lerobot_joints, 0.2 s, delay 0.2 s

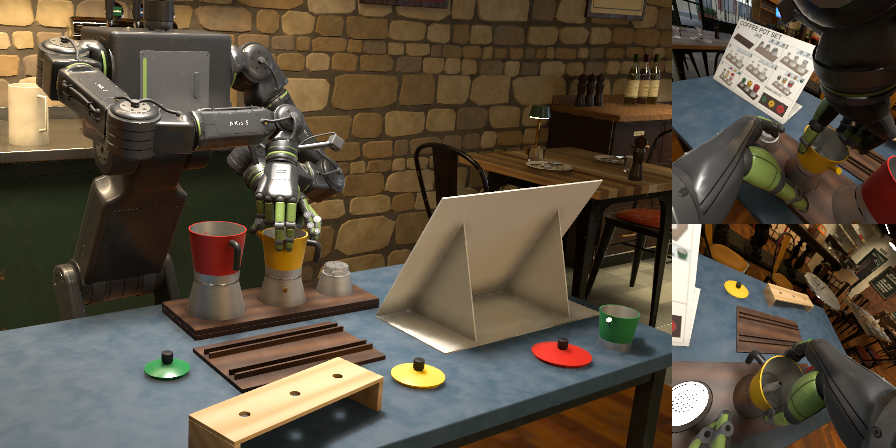R joints 75 2 -87 88 42 -111 116, 491 25 141, 1 -1 -100, 79 -62 1, 75, tips 15 1 125, 24 91 126, 7 92 125, -10 43 57, -22 42 51. L joints 21 31 -63 132 -23 -90 131, 423 69 128, 58 -53 -62, -67 -74 0, 96, tips 16 11 123, 23 -105 124, 6 -105 126, -10 -40 66, -22 -39 60. Torso joints 474. Base. Camera 1705 -847 567, -75 61 -26, 62 78 6
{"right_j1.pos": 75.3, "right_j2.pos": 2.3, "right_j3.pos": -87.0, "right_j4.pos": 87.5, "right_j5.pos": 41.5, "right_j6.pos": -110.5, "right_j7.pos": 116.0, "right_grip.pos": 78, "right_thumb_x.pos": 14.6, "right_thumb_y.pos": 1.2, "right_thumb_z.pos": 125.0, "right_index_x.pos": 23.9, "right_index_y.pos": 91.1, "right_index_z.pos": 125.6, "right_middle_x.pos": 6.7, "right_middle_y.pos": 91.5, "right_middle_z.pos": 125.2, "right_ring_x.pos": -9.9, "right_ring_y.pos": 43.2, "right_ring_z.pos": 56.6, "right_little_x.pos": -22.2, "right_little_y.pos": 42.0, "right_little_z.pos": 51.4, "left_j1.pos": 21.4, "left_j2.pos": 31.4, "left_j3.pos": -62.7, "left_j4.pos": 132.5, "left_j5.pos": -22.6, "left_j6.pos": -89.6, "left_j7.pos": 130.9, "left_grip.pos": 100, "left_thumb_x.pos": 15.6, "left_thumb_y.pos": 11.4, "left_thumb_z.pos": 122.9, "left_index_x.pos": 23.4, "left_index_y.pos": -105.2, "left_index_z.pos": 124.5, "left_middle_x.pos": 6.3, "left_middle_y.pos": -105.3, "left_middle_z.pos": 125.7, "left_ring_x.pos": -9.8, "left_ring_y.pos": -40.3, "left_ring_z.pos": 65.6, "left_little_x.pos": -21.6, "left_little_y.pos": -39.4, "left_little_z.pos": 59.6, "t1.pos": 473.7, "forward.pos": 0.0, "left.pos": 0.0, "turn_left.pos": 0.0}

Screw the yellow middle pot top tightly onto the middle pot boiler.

{"right_j1.pos": 75.3, "right_j2.pos": 2.3, "right_j3.pos": -86.8, "right_j4.pos": 87.2, "right_j5.pos": 41.9, "right_j6.pos": -110.4, "right_j7.pos": 115.7, "right_grip.pos": 63, "right_thumb_x.pos": 15.9, "right_thumb_y.pos": 29.9, "right_thumb_z.pos": 124.1, "right_index_x.pos": 22.0, "right_index_y.pos": 74.1, "right_index_z.pos": 125.6, "right_middle_x.pos": 6.6, "right_middle_y.pos": 75.5, "right_middle_z.pos": 123.3, "right_ring_x.pos": -10.0, "right_ring_y.pos": 43.4, "right_ring_z.pos": 56.5, "right_little_x.pos": -21.9, "right_little_y.pos": 42.0, "right_little_z.pos": 51.4, "left_j1.pos": 21.4, "left_j2.pos": 30.4, "left_j3.pos": -62.9, "left_j4.pos": 129.6, "left_j5.pos": -23.0, "left_j6.pos": -87.6, "left_j7.pos": 131.4, "left_grip.pos": 100, "left_thumb_x.pos": 15.5, "left_thumb_y.pos": 12.1, "left_thumb_z.pos": 123.6, "left_index_x.pos": 23.6, "left_index_y.pos": -105.7, "left_index_z.pos": 124.1, "left_middle_x.pos": 6.3, "left_middle_y.pos": -105.2, "left_middle_z.pos": 125.7, "left_ring_x.pos": -9.8, "left_ring_y.pos": -40.3, "left_ring_z.pos": 65.7, "left_little_x.pos": -21.4, "left_little_y.pos": -39.2, "left_little_z.pos": 59.1, "t1.pos": 473.7, "forward.pos": -0.1, "left.pos": 0.0, "turn_left.pos": 0.0}
